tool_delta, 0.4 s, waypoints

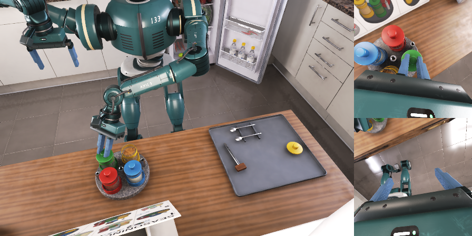R -424 456 686, 0 100 0, -99 0 -10, 110. L -271 669 460, -27 83 -49, -88 0 47, 20. Base. Camera 785, -1 73 68, 100 2 0

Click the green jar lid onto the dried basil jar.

R500499499 L502500497500499499480 B500499500
